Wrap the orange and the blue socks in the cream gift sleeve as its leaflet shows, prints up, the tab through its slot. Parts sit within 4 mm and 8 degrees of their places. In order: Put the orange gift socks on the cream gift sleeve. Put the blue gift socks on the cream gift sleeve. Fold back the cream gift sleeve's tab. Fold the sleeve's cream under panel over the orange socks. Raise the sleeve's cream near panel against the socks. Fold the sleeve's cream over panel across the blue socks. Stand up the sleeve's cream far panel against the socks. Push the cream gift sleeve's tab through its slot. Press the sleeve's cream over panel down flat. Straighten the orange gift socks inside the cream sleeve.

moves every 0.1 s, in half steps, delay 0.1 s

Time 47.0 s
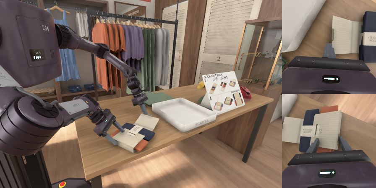C520 R480614389566575501469528409068e449542306 L514610446541586472444500417000e430514503

L479472468473516501540
L476478465473518508540
L470490457476520513540
L470500457480518515537
L480494466480512514500
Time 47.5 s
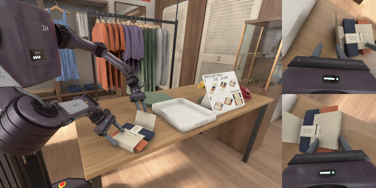C520 R480614389566575501469528409068e449542306 L509604437530579447434478429060e428513504

L482506473482500514500
L483518477486486515500
L486526480490478516500
L488528481492474516500
L485526476495480513500
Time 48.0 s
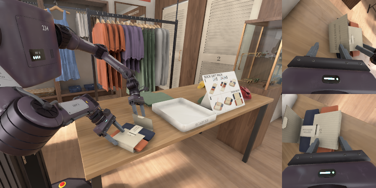C520 R480614389566575501469528409068e449542306 L505609431527576440448459425069e429517502

L481522468498488508500
L478514464e508508494
L479510462500500498500
L483504469
L485502480
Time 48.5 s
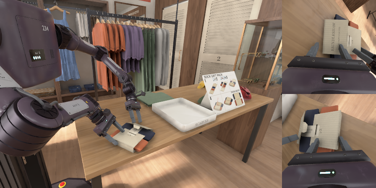C520 R480614389566575501469528409068e449542306 L500613423528576441453457423068e429519501

L489498485
L493496488500500502500
L492492490
L491492487500502498500
L491492485504508493500
